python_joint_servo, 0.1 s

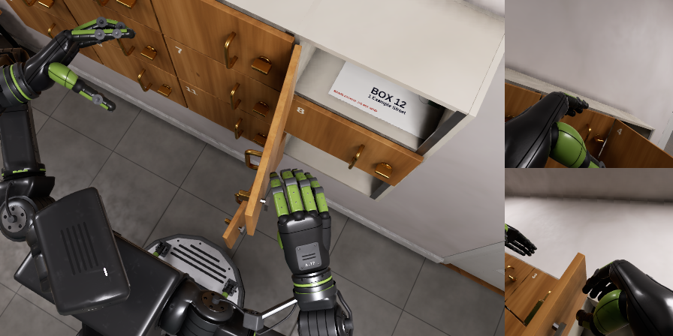R joints 34 81 38 128 107 -44 22, 290 -240 1474, 70 63 -34, 25 23 94, 26, tips 15 26 124, 21 67 125, 4 67 125, -13 68 122, -28 70 109. L joints 107 37 -25 120 72 -84 107, 321 70 1533, 30 -92 -25, -89 -17 -42, 96, tips 15 12 123, 21 -106 124, 4 -106 125, -13 -107 122, -28 -104 102. Torso joints 454. Camera 112 -298 2163, 26 15 -95, 48 -88 -1
right.servo_j([0.597, 1.410, 0.656, 2.230, 1.873, -0.764, 0.385])
right.gripper.move(0.026)
right.move_thumb(0.015, 0.026, 0.124)
right.move_index(0.021, 0.067, 0.125)
right.move_middle(0.004, 0.067, 0.125)
right.move_ring(-0.013, 0.068, 0.122)
right.move_little(-0.028, 0.070, 0.109)
left.servo_j([1.873, 0.649, -0.436, 2.096, 1.253, -1.468, 1.862])
left.gripper.move(0.096)
left.move_thumb(0.015, 0.012, 0.123)
left.move_index(0.021, -0.106, 0.124)
left.move_middle(0.004, -0.106, 0.125)
left.move_ring(-0.013, -0.107, 0.122)
left.move_little(-0.028, -0.104, 0.102)
torso.move(0.454)

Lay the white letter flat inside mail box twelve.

right.servo_j([0.591, 1.529, 0.670, 2.335, 1.671, -0.724, 0.677])
right.move_thumb(0.015, 0.025, 0.124)
right.move_middle(0.004, 0.068, 0.125)
right.move_little(-0.028, 0.069, 0.109)
